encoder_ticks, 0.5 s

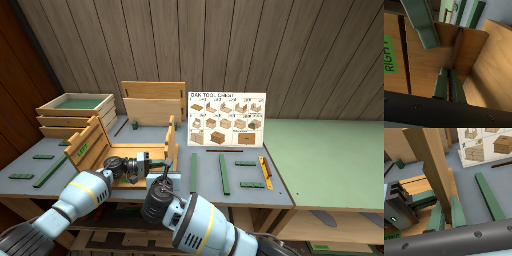R joints 51 -8 -66 84 -28 -78 68, 531 112 104, 91 5 -42, 4 -100 -2, 12. L joints 51 29 -40 62 -53 55 -6, 586 136 69, 30 -94 -16, 0 17 -99, 5. Torso joints 490. Base. Head 2 36. Camera 137 4 589, 81 3 -59, 4 -100 0
2628,1961,1292,3008,1727,1161,2827,12,2632,2373,1597,2755,1445,2679,1984,5,490,0,0,2048,2072,2457

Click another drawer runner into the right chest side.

2626,1961,1294,3010,1725,1163,2829,0,2631,2374,1597,2757,1446,2679,1984,0,489,0,0,2048,2071,2457
